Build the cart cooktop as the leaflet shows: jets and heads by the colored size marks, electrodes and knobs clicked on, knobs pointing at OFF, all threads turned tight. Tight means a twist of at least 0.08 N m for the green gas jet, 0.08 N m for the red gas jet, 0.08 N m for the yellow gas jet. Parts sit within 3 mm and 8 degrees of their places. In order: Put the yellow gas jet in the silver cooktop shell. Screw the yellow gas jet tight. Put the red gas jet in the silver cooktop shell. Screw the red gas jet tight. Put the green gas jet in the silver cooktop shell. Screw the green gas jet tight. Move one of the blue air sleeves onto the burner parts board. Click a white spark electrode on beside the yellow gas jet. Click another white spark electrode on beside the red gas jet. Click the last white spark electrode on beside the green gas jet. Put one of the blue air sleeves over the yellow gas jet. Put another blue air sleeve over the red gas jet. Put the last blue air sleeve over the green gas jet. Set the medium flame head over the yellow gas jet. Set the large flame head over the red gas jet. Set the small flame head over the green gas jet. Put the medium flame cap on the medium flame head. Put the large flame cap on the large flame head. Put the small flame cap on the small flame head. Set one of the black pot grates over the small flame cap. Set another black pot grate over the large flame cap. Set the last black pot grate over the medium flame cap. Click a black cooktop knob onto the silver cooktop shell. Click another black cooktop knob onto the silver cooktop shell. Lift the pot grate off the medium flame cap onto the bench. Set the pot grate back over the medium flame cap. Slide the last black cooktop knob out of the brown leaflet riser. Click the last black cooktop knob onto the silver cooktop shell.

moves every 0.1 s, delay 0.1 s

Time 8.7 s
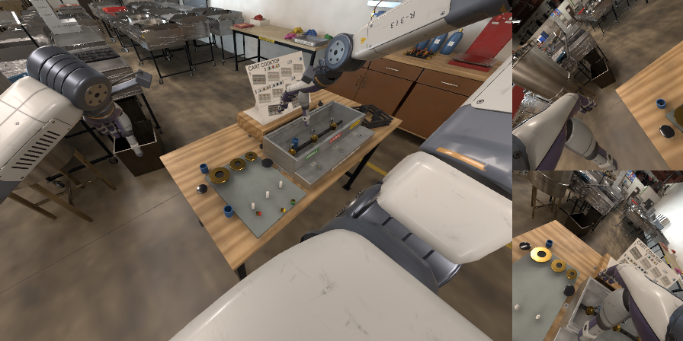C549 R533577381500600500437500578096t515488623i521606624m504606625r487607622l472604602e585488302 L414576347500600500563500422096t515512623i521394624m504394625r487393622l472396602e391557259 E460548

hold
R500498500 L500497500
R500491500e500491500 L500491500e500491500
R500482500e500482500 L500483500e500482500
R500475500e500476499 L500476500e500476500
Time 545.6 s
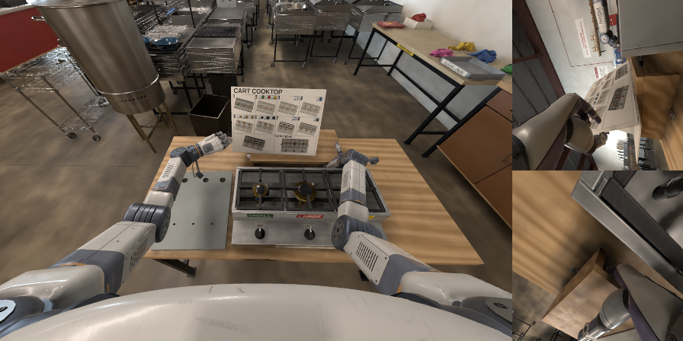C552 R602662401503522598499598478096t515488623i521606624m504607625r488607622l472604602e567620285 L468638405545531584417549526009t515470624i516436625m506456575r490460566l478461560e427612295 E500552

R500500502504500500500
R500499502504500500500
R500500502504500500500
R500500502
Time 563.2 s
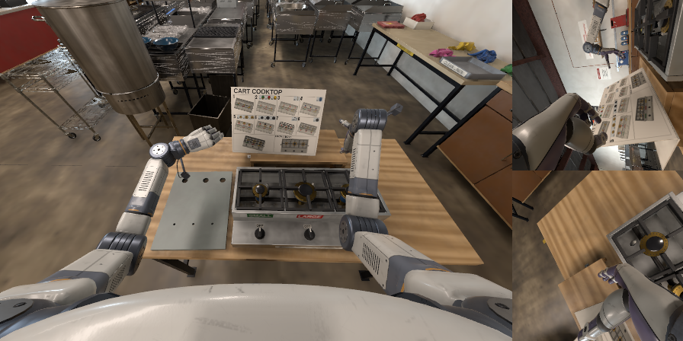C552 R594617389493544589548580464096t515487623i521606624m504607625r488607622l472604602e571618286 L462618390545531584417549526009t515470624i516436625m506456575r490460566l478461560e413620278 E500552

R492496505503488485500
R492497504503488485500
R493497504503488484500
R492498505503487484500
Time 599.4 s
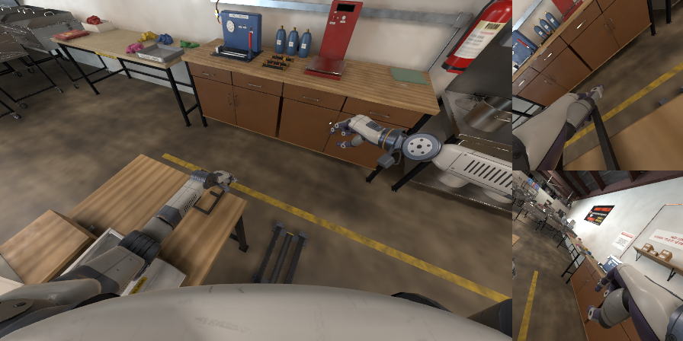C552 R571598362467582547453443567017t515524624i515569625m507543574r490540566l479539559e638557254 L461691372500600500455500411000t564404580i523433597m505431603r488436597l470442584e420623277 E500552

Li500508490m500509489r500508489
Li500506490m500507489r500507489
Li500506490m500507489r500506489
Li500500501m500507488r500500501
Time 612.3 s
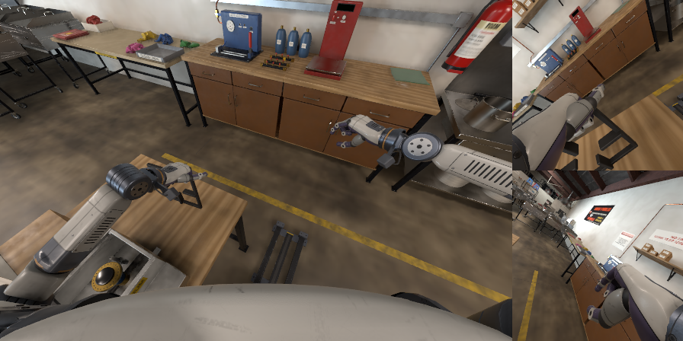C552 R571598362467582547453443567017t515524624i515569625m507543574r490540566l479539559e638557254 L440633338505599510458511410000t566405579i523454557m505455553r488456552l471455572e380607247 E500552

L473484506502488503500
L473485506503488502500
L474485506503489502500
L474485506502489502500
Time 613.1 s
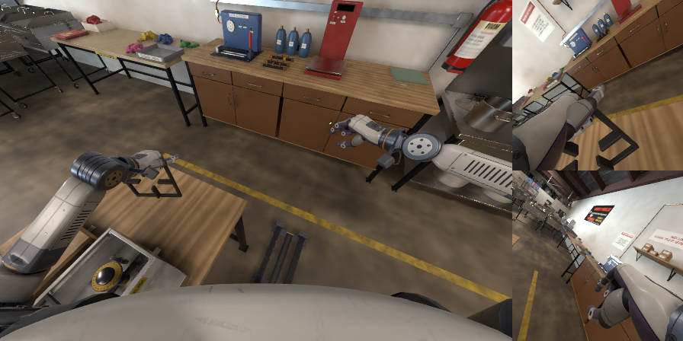C552 R571598362467582547453443567017t515524624i515569625m507543574r490540566l479539559e639557254 L417621345501599515490515402000t566405579i523454557m505455553r488457552l471455572e376603244 E500552

L474485506502488502500
L474485506502489502500
L474484507501489503500
L474484506501488503500
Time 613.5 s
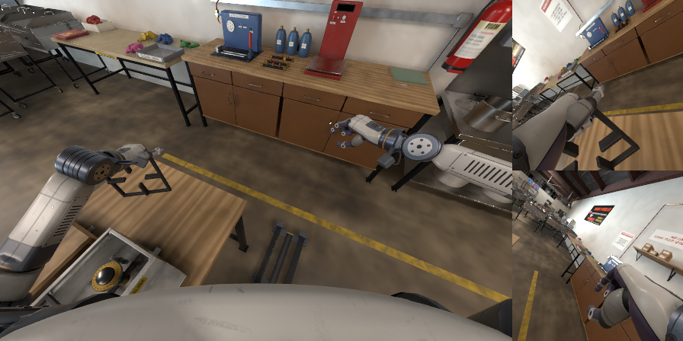C552 R571598362467582547453443567017t515524624i515569625m507543574r490540566l479539559e639557254 L406617348499598518507518402000t566405579i523454557m505455553r488457552l471455572e376603244 E500552

L474485505502488503500
L474486504501488502500
L473486503501489502500
L471485502501489503500
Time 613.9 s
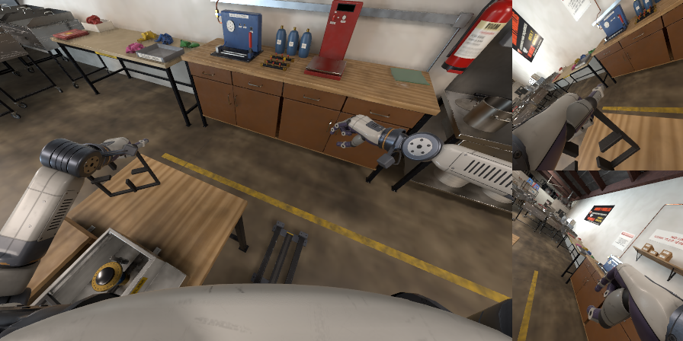C552 R571598362467582547453443567017t515524624i515569625m507543574r490540566l479539559e639557254 L396613351495598520521520404000t566405579i523454556m505455553r488457552l471455572e375602246 E500552

L468485500501490503500
L466485499501491503500
L465486497500491503500
L466486496500491504500
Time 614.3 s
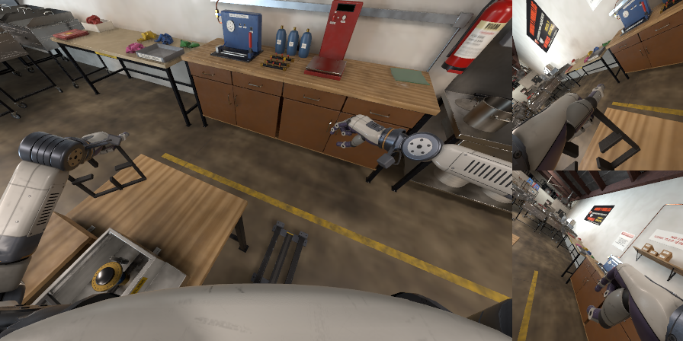C552 R571598362467582547453443567017t515524624i515569625m507543574r490540566l479539559e639557254 L381607352492597522537523410000t566405579i523454556m505455553r488457552l471455572e374600246 E500552

L466485496501491504500
L466486496501491503500
L465486496500491503500
L465486496500491503500
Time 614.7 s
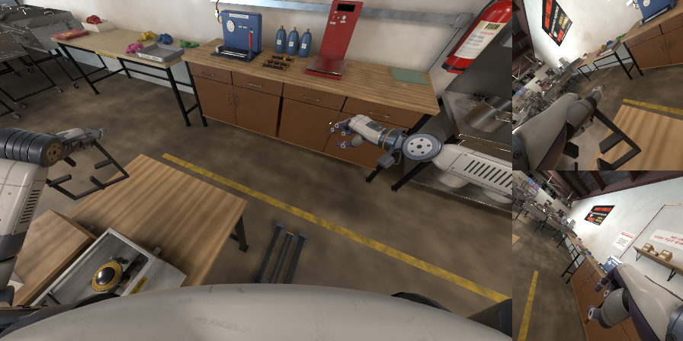C552 R571598362467582547453443567017t515524624i515569625m507543574r490540566l479539559e639557254 L366603351487597523548526416000t566405579i523454556m505455553r488457552l471455571e373598245 E500552

L465486496500491503500
L466486496500491503500l500501498e493488503
L466486496500491504500e493487503
L466485496500491504500e493488504
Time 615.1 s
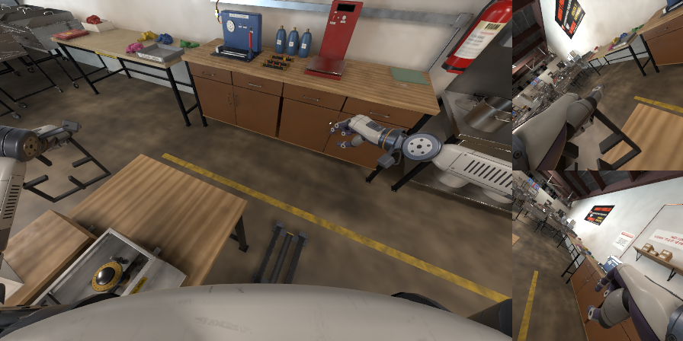C552 R571598362467582547453443567017t515524624i515569625m507543574r490540566l479539559e639557254 L353600351484596523557528422000t566405579i523454556m505455553r488457552l471455571e371596246 E500552

L466485496500491503500e494489505
L466486496500491503500e494488506
L466485496500491503500e494487507
L466486496500491503500e493486507
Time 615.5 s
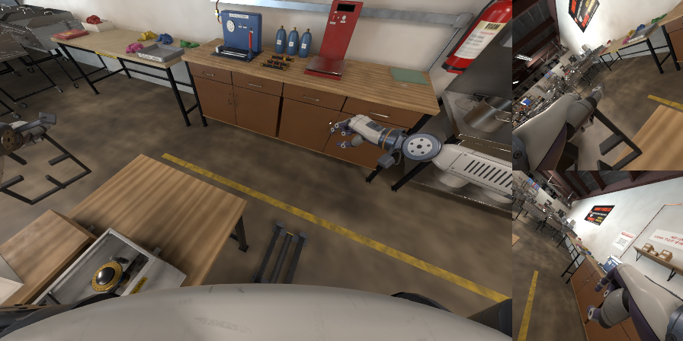C552 R571598362467582547453443567017t515524624i515569625m507543574r490540566l479539559e639557254 L336595350478595522567531432000t566405579i523454556m505455553r488457552l471456571e369592247 E500552

L466486496500491503500e493485508
L466486495500491503500r500499497e494485509
L466486495500491502500e495486509
L466488495500491502500e495486510
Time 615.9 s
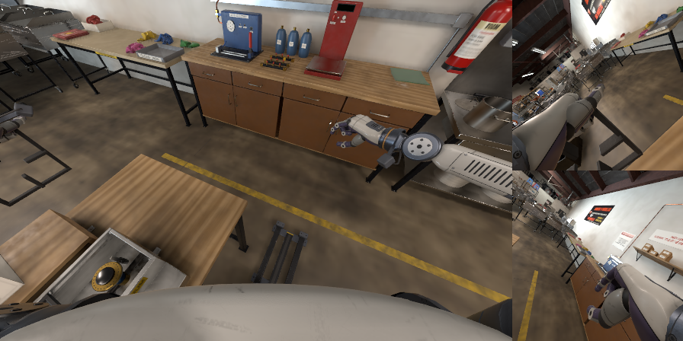C552 R571598362467582547453443567017t515524624i515569625m507543574r490540566l479539559e639557254 L321591349474594521574534442000t566405579i523454556m505455553r488457552l471456571e368588250 E500552

L466489494499492503500e494484510
L466490494499493502500e495484509
L465492493499495502500e495485509
L465493492499496501500l500501498e496486509
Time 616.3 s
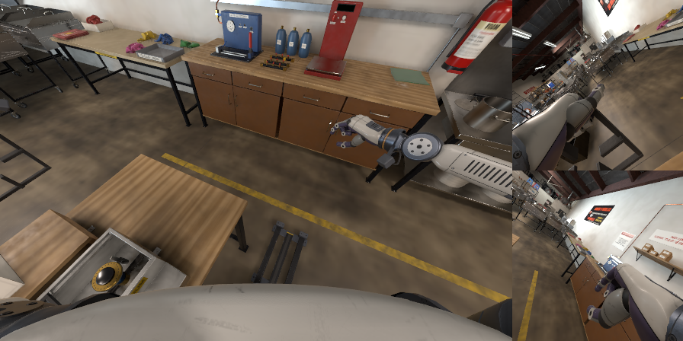C552 R571598362467582547453443567017t515524624i515569625m507543574r490540566l479539559e639557254 L306588347470594519580535451000t566405579i523454556m505455553r488457551l471456571e366583253 E500552

L466495492498497501500e496485510
L466495492498497502500
L467496489498497502500
L468496485498497501500
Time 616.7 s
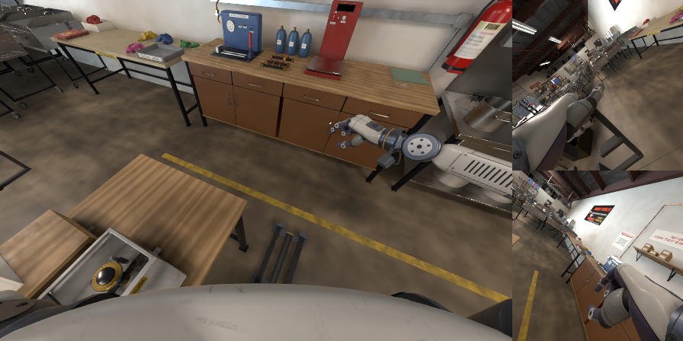C552 R571598362467582547453443567017t515524624i515569625m507543574r490540566l479539559e639557254 L292587345470594518582535455000t566405579i523454556m505455553r488457551l471457570e365578257 E500552

L471495480
L474495475
L477495471
L481495469
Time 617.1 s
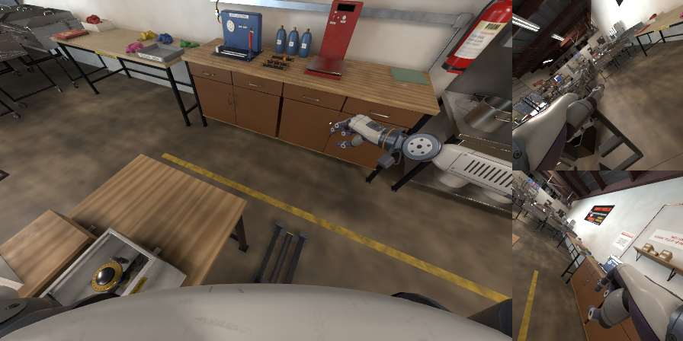C552 R571598362467582547453443567017t515524624i515569625m507543574r490540566l479539559e639557254 L278587339469594517584535458000t566405579i523454556m505455553r488457551l471457570e364574258 E500552

L485495472
L489495477
L495495487497500500500
L500495495
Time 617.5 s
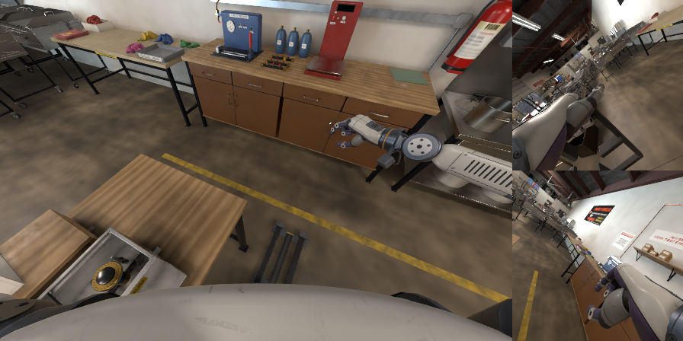C552 R571598362467582547453443567017t515524624i515569625m507543574r490540566l479539559e639557254 L269587328469593517583536458000t566405579i523454556m505455553r488457551l471457570e362572253 E500552

L503495499
L503495499497499500500
hold
L503495498
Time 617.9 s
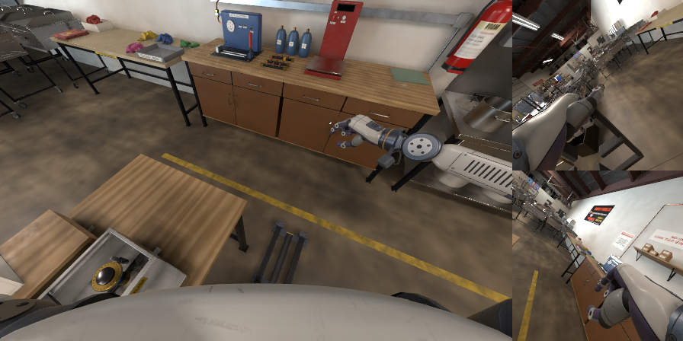C552 R571598362467582547453443567017t515524624i515569625m507543574r490540566l479539559e639557254 L268587326469594516584535458000t566405579i523454556m505455553r488457551l471457570e362571253 E500552

hold
hold
hold
hold
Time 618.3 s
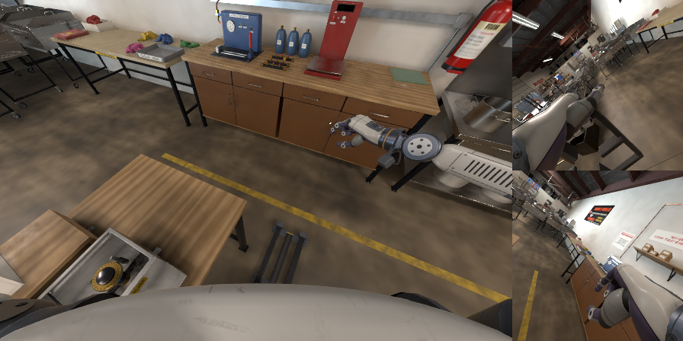C552 R571598362467582547453443567017t515524624i515569625m507543574r490540566l479539559e639557254 L268587326470594516584534458000t566405579i523454556m505455553r488457551l471457570e362571253 E500552

hold
L505494497497501500500
hold
hold
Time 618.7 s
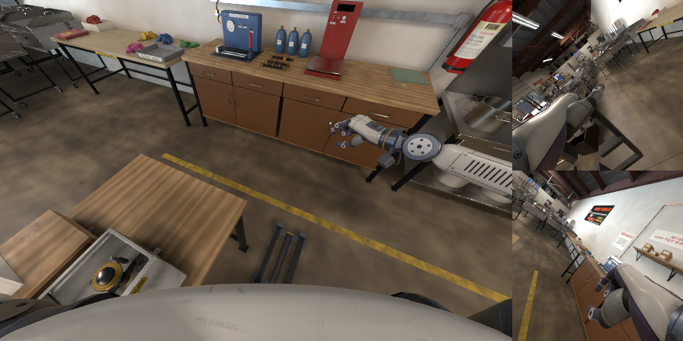C552 R571598362467582547453443567017t515524624i515569625m507543574r490540566l479539559e639557254 L268587326470594516584534458000t566405579i523454556m505455553r488457551l471457570e362571253 E500552

hold
L503495499
E501500
E512495
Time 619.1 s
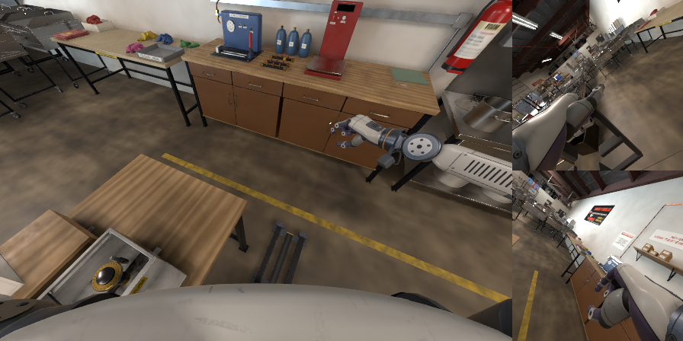C552 R571598362467582547453443567017t515524624i515569625m507543574r490540566l479539559e639557254 L268587325470594515584534457000t566405579i523454556m505455553r488457551l471457570e362571253 E500552

E536485
E569472
E603458
E629448
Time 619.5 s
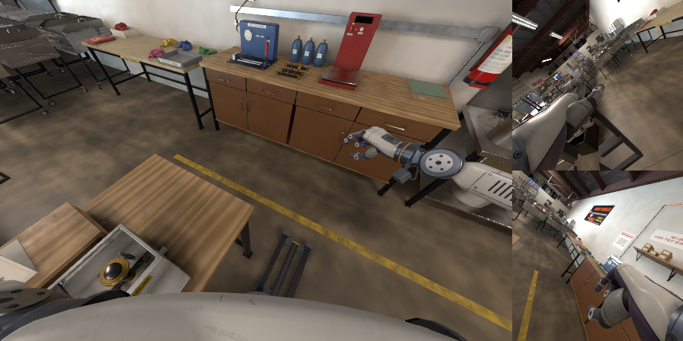C549 R586599352473582550461443572017t515524624i515569625m507543574r490540566l479539559e641558237 L281588351472594519578534448000t566405579i523454556m505455553r488457551l471457570e365572268 E507549

E645441
E649439
E641442
E620451
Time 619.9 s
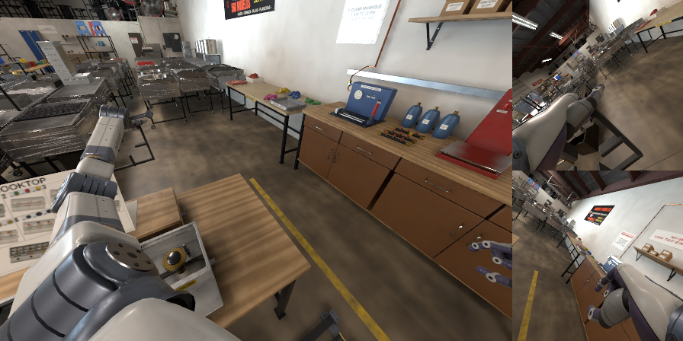C536 R637604284504582557506443582017t515524624i515569625m507543574r490540566l479539559e622562157 L380593447487594531538534414000t566405579i523454556m505455553r488457551l471457570e406576331 E539536

E589464
hold
hold
hold
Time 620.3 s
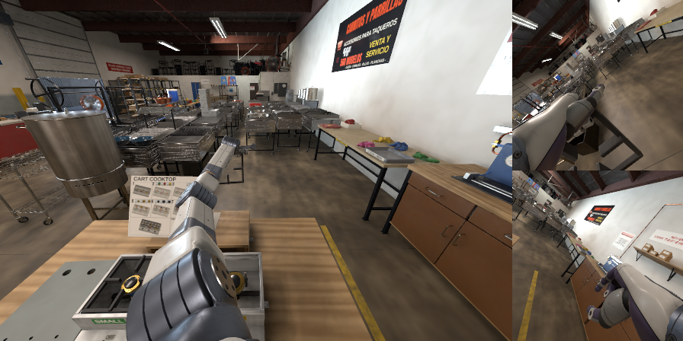C527 R648607223527582551538443573017t515524624i515569625m507543574r490540566l479539559e583566113 L477596475500594534500534406000t566405579i523454556m505455553r488457551l471457570e455580359 E563526

hold
hold
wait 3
Le492493499
Le487487499
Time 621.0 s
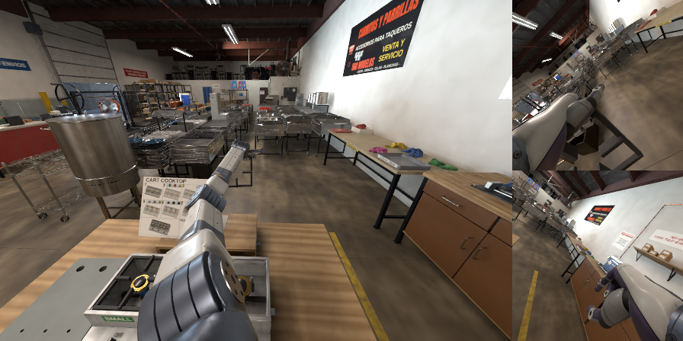C525 R647608216529582549542443571017t515524624i515569625m507543574r490540566l479539559e577567109 L490597476502594533495534406000t566405579i523454556m505455553r488457551l471457570e462580361 E566525

Le483481499
Le483479499
Le482479499
Le482479499
Le482479499
Le482479499
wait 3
R500502498 L500497497
R500506498e500505501 L500501497e499505499
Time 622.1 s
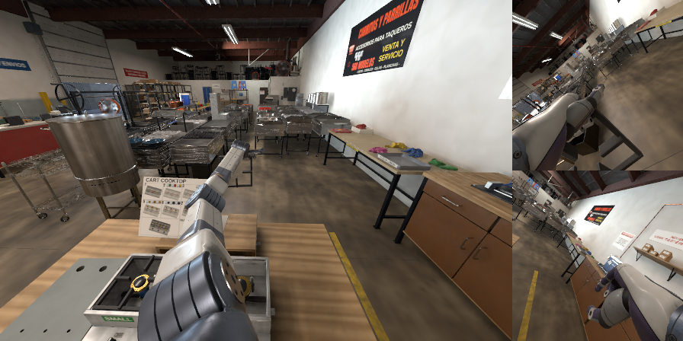C525 R647608216529582549542443571017t515524624i515569625m507543574r490540566l479539559e577567109 L490597476502594534495534406000t566405579i523454556m505455553r488457551l471457570e461580361 E566525

R500511498e500512500 L500507497
R500517498e499518500 L500513497e499517499
R500522498e500523500 L500517497e498521499
R501527498e500526500 L500522497e498526499
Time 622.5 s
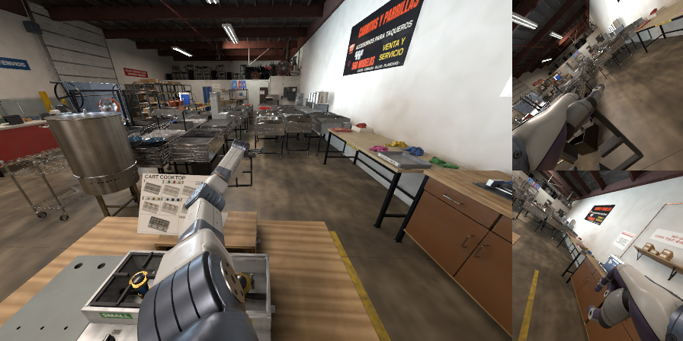C525 R647608216529582549542443571017t515524624i515569625m507543574r490540566l479539559e577565109 L490596476502594534495534406000t566405579i523454556m505455553r488457551l471457570e461578361 E566525

R500531498e500528501 L500526497e499528499
R501530498e501527501 L500526497e499527499
R500526499e500525500 L500521497e498524499
R500524498e500524500 L500518497e498522500
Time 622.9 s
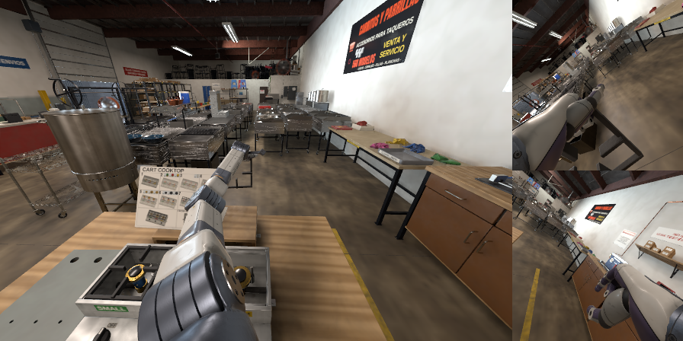C525 R647609216529582549542443570017t515524624i515569625m507543574r490540566l479539559e577566109 L490599476502594534495534406000t566405579i523454556m505455553r488457551l471457570e461580361 E566525

R500524498e500524500 L500518497e499522500
R500525497e500524500 L500519497e499523500
R500524498e500524500 L500519497e499523500
R500524499e500525500 L500519498e499523500
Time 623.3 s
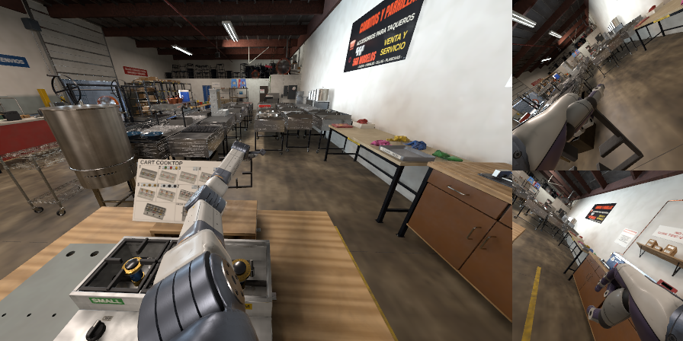C525 R647610216529582549542443571017t515524624i515569625m507543574r490540566l479539559e577566109 L490598476502594534495534406000t566405579i523454556m505455553r488457551l471457570e461580361 E566525

R500524499e500524500 L500519498e499523500
R500524498e500524500 L500519497e498522500
R500524498e500524500 L500519497e498523500
R500524498e500524500 L500518497e499523500
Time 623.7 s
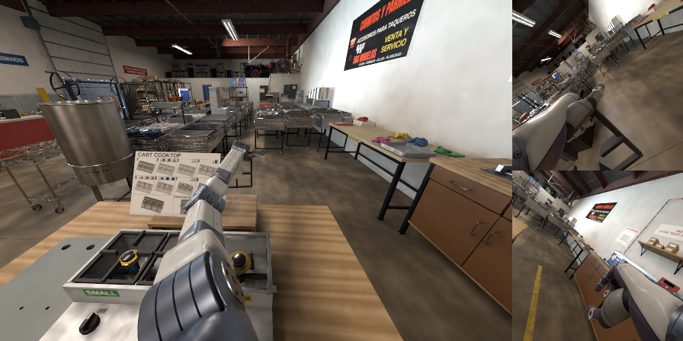C525 R647609216529582549542443570017t515524624i515569625m507543574r490540566l479539559e577566109 L490598476502594534495534406000t566405579i523454556m505455553r488457551l471457570e461580361 E566525

R500523498e500523500 L500518498e499522500
R500521498e500523500 L500516498e499521500
R500517498e499521499 L499512497e499519500
R501510499e500514500 L499505497
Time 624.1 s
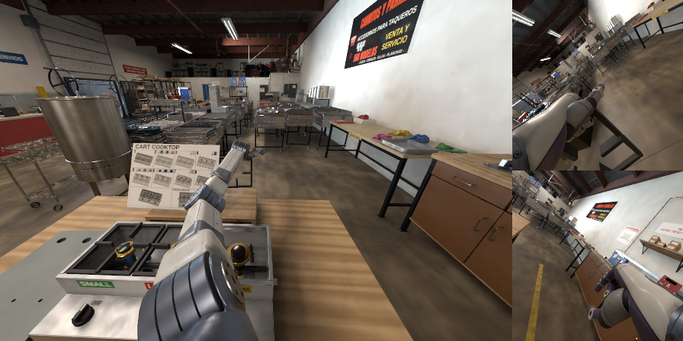C525 R647609216529582549542443571017t515524624i515569625m507543574r490540566l479539559e577566109 L490597476502594534495534406000t566405579i523454556m505455553r488457551l471457570e461579361 E566525

R500505498 L500500497
hold
R500501498
hold
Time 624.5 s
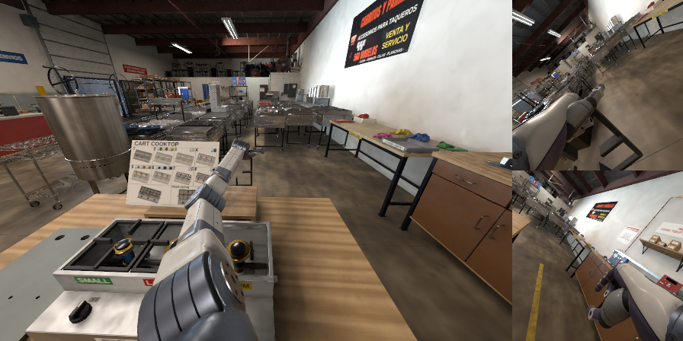C525 R647608216529582549542443571017t515524624i515569625m507543574r490540566l479539559e577566109 L490596476502594534495534406000t566405579i523454556m505455553r488457551l471457570e461580361 E566525

hold
L500497496498500502500
L500498494497501502500
L499500493495502502500
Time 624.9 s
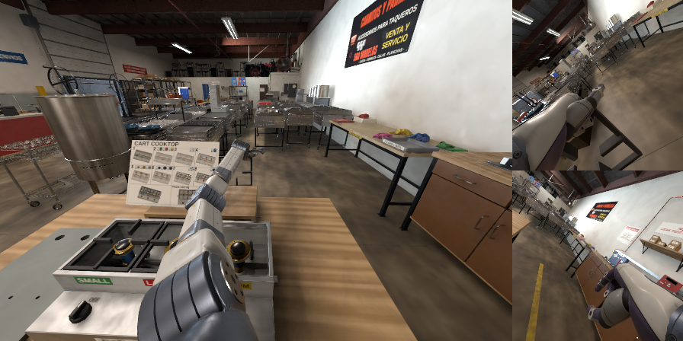C525 R647608216529582549542443571017t515524624i515569625m507543574r490540566l479539559e577567109 L490597476502594533495533406000t566405579i523454556m505455553r488457551l471457570e461580361 E566525

L500501492494503502500
L500501492494503502500
L500501491494503502500
L500502491494502502500
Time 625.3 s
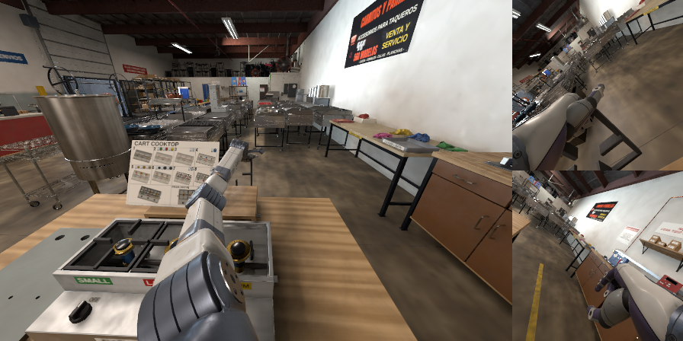C525 R647608216529582549542443571017t515524624i515569625m507543574r490540566l479539559e577567109 L490599474503597526492526404000t566405579i523454556m505455553r488457551l471457570e462579361 E566525

L500502491493502502500
L500502492493503501500
L500501492494503501500
L500502492494503502500
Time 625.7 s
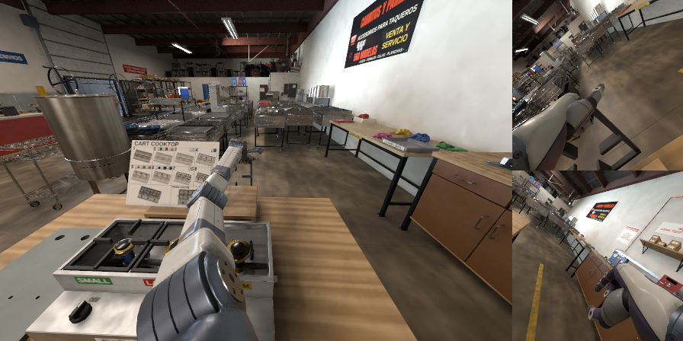C525 R647608216529582549542443571017t515524624i515569625m507543574r490540566l479539559e577567109 L490602471504598517489518402000t566405579i523454556m505455553r488457551l471457570e463578362 E566525

L500502492494503502500
L501501492494502502500
L501500493495502502500
L500498495
